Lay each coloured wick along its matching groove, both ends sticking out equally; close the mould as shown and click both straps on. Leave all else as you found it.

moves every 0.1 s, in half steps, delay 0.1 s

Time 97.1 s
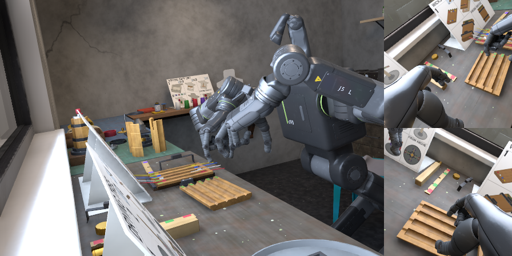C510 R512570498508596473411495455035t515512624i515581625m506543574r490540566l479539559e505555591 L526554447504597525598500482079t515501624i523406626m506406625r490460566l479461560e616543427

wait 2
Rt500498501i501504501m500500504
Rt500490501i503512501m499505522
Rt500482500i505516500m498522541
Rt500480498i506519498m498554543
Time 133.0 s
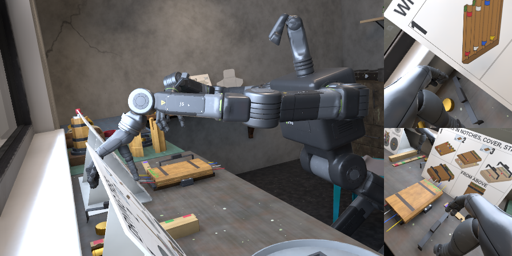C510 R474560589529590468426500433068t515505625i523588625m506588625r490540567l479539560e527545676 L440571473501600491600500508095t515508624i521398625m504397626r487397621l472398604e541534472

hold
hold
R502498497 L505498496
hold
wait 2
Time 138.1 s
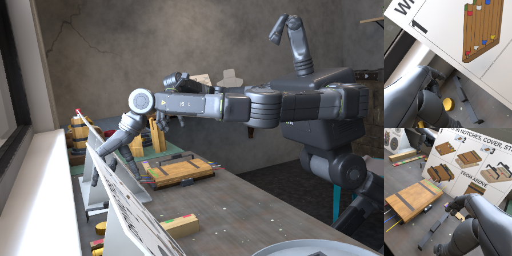C510 R474560589529590468426500433068t515505625i523588625m506588625r490540567l479539560e526545676 L440571472501600491600500508071t515512623i515395624m506457574r490460566l479461560e542534472

L484532498t500486502i500514502
L478542499t500485501i500516501
L480542497500498500500t500489500i500511500
L488538496t500491499i500510499
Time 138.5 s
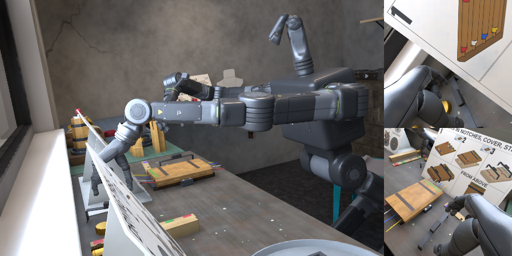C510 R474560589529590468426500433068t515505625i523588625m506588625r490540567l479539560e526545676 L435579472501600491600499509046t516496625i515412626m506457574r490460566l479461560e537538482

R504496498 L497530498t500496500i500504500
L503522500t500495500i500504500
L504518501t499496500i500504500
L506510499t500484499i501516499m500500498r500500498l500500498
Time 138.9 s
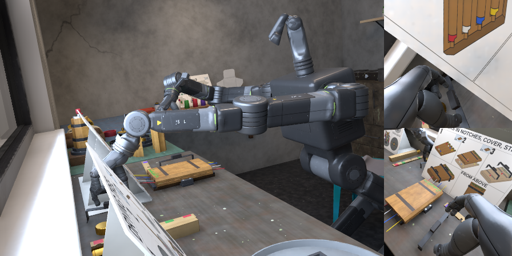C510 R474560589529590468426500433068t515505625i523588625m506588625r490540567l479539560e526545676 L434585472501600491600500509036t515489625i515419625m506457574r490460566l479461560e536540485

Lt500498500i500499500m500499500r499500500l500500499
Li500495500m500500501r500500501
Li500491500l500500501
Li500495500
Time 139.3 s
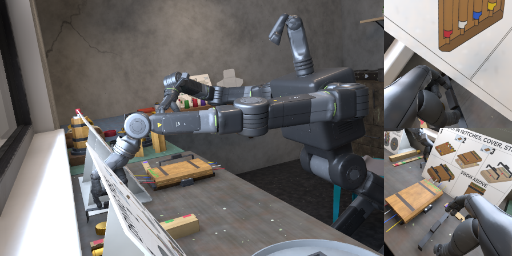C510 R474560589529590468426500433068t515505625i523588625m506588625r490540567l479539560e526545676 L434586472501600491600500509032t515486625i515420625m506457574r490460566l479461559e536541484

hold
Lt500494500i500504500
hold
Li500505500
Lt500496500i500505500
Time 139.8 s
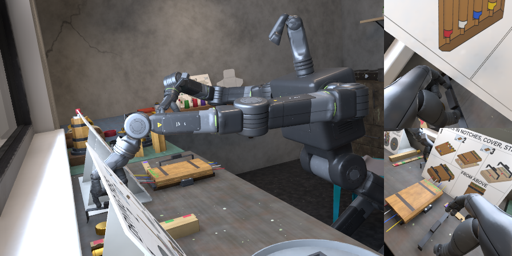C510 R474560589529590468426500433068t515505625i523588625m506588625r490540567l479539560e526545676 L434586472501600491600500509029t515483625i515421625m506457574r490460566l479461560e536541484

Lt500496500i500505500
Lt500496500i500505500
Lt500495500i500504500
Lt500495500i500504500
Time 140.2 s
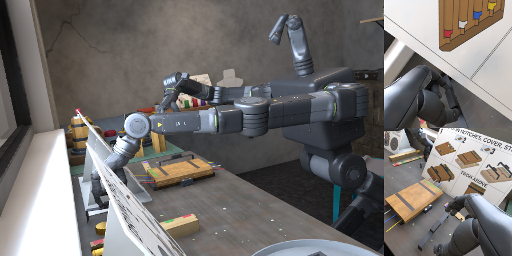C510 R474560589529590468426500433068t515505625i523588625m506588625r490540567l479539560e526545676 L435586472501600491600500509024t515480625i515426625m506457574r490460566l479461560e536541484

Lt500495500i499500500
Lt501491498i501508499r500500499
Lt502474492i503525493m500500497r500500497l500500498
Lt504460483i506540483l501500497
Lt505457480i507543480m500500497r500500497
Lt505457480i507544479m500500497r500500497l501499497
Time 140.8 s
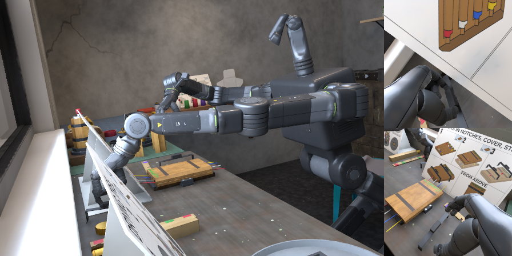C510 R474560589529590468426500433068t515505625i523588625m506588625r490540567l479539560e526545676 L434586472501600491600500509018t515476624i515428625m506457572r490460564l479461557e536541484

Lm500500497r500500497
Lm500500497r500500497l500500498
Lm500500497r500500497l500500498
hold
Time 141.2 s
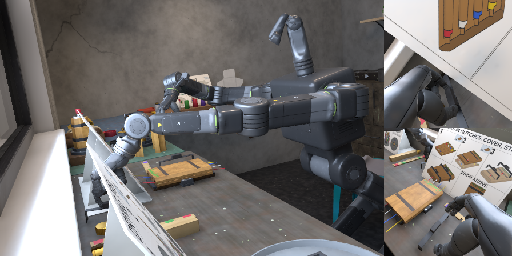C510 R474560589529590468426500433068t515505625i523588625m506588625r490540567l479539560e526545676 L434586472501600491600500509017t516474624i515427625m506457567r491460559l479460554e536541484

Lm500500497r500499498l500499498
hold
hold
L510482500t504459481m500499498r499499499l500499499
L514466501
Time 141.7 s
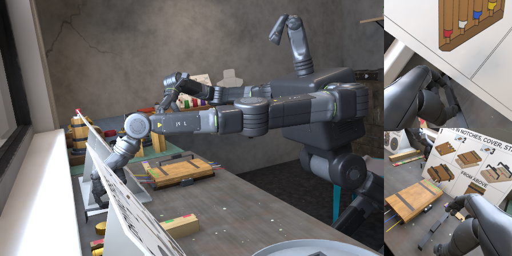C510 R474560589529590468426500433068t515505625i523588625m506588625r490540567l479539560e526545676 L434586472501600491600500509017t516474624i515426625m506457565r491459558l479459552e536541484

L528452503
L542448506500502500500m500499499r500499499e535476429
L560452506500510500500e547476415
L576462511500522500500e558486411
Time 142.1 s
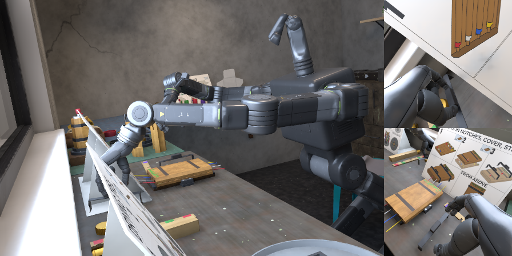C510 R474560589529590468426500433068t515505625i523588625m506588625r490540567l479539560e526545676 L439577473501600491600500508018t515474624i515426625m506455563r490458557l478458551e541537472

L588470515501532498500e566496412
L591474514503536500500e567500422
L587484514501538498500
L583484516501540498500
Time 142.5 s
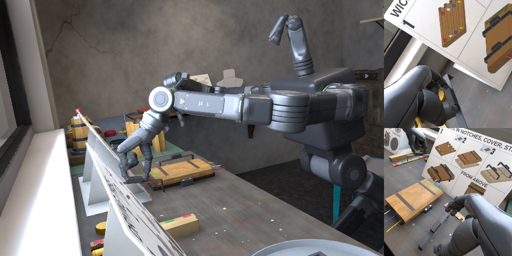C510 R475560589529590468426500433068t515505625i523588625m506588625r490540567l479539560e526545676 L458571475498600490599500485018t515474624i515426625m506455562r490458556l478458551e558536450

L574488524501540498500
L557488537501540498500
L534492555501540498500
L511494573501540498500
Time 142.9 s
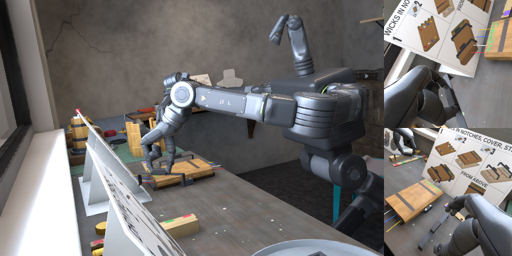C510 R475560589529590468426500433068t515505625i523588625m506588625r490540567l479539560e526545676 L472568482496600491591500457018t515474624i515426625m506455562r490458556l478458551e564538444

L496498586501540498500e463500530
L486496591501540498500e456498540
L485496593500538500500e451500546
L485498593502538501500
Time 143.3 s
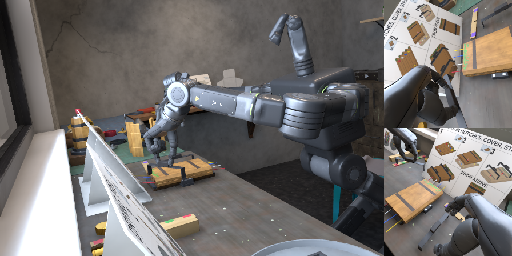C510 R474560589529590468426500433068t515505625i523588625m506588625r490540567l479539560e526545676 L471568500494600493574499433018t515474624i515426625m506455562r490458556l478458551e555538452

L483498594502538501500
L485498593500538500500
L486498591500538500500
L487502582500534500500
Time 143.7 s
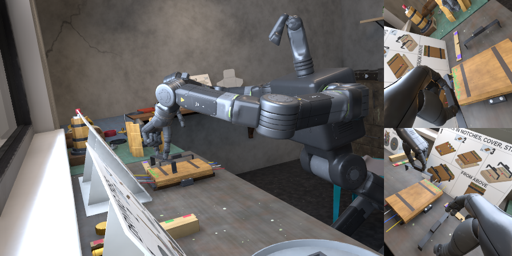C510 R474560589529590468426500433068t515505625i523588625m506588625r490540567l479539560e526545676 L467568518493600494555499416018t515474624i515426625m506455562r490458556l478458551e547539462

L491508563502526501500e468502554
L496518532502514501500
L501520508
hold
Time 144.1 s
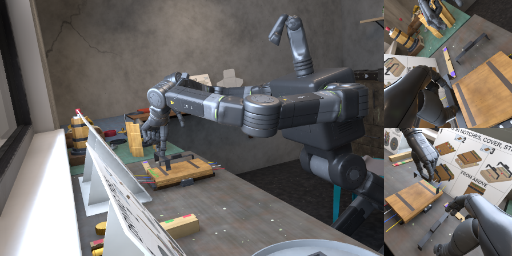C510 R474560589529590468426500433068t515505625i523588625m506588625r490540567l479539560e526545676 L465571532492600496538499407018t515474624i515426625m506455562r490458556l478458551e541540473

hold
hold
hold
hold
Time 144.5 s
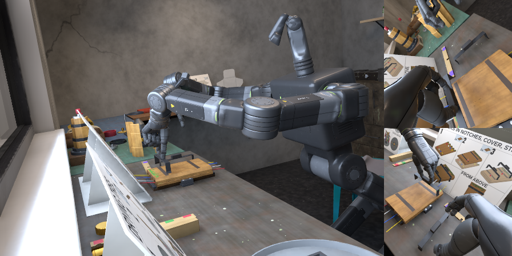C510 R474560589529590468426500433068t515505625i523588625m506588625r490540567l479539560e526545676 L465572532492600496538500407018t515474624i515426625m506455562r490458556l478458551e541541473

L501498498
L500496497
hold
hold
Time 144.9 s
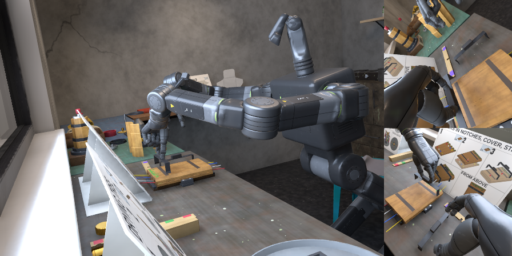C510 R474560589529590468426500433068t515505625i523588625m506588625r490540567l479539560e526545676 L464572532492600496538500407018t515474624i515426625m506455562r490458556l478458551e541541473

L503498500
hold
L503506500
L504522498
L504532495
L504534495
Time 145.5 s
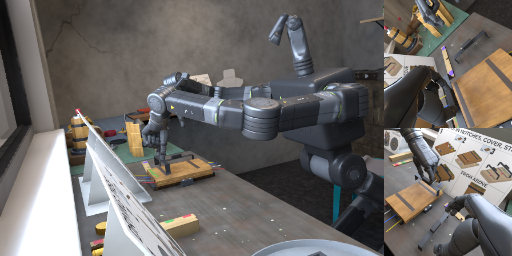C510 R474560589529590468426500433068t515505625i523588625m506588625r490540567l479539560e526545676 L465575532492600496538500407018t515474624i515426625m506455562r490458556l478458551e541542473

L504530498
L504528498
L502518497
hold
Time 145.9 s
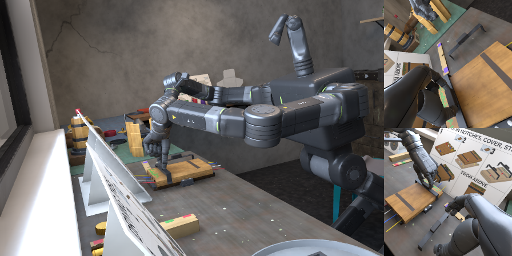C510 R474560589529590468426500433068t515505625i523588625m506588625r490540567l479539560e526545676 L465582532492600496538500407018t515474624i515426625m506455562r490458556l478458551e541547472

hold
L501508498501500498500
L501516498
L501522498
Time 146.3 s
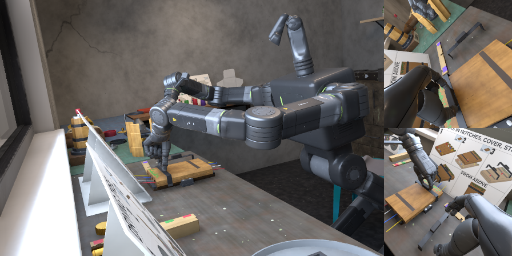C510 R475560589529590468426500433068t515505625i523588625m506588625r490540567l479539560e526545676 L465583532492600497538500407018t515474624i515426625m506455562r490458556l478458551e541547472

L501526498
L501530498498500499500t506458480i507545480r500499499
L501530498
hold
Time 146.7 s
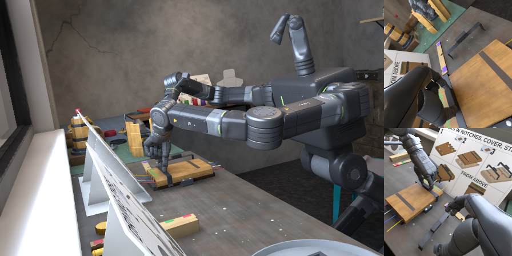C510 R475560589529590468426500433068t515505625i523588625m506588625r490540567l479539560e526545676 L465583532491600497538501408018t514474624i515426625m506455562r490457556l478458551e541548472

hold
L500524497
L500516497
L501506498e501496498
L501500498
